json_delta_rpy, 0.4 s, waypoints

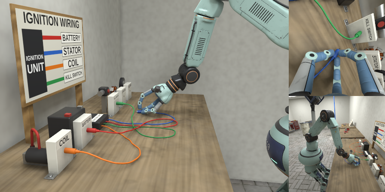R 539 -179 18, 76 10 -64, 44 -81 39, 14, tips 0 -16 144, 12 7 144, -13 8 145. Base. Camera 363 813 317, 16 -96 -23, -99 -17 0

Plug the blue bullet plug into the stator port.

{"arm": {"position": {"x": -0.3, "y": 0.0, "z": 2.1}, "rotation": {"roll": -0.1, "pitch": 0.0, "yaw": -0.1}, "grip": 0.05, "thumb": {"thumb_x": 0.0, "thumb_y": 2.0, "thumb_z": 0.0}, "index": {"index_x": -1.9, "index_y": -1.9, "index_z": -0.7}, "middle": {"middle_x": 4.2, "middle_y": -3.8, "middle_z": -1.6}}}
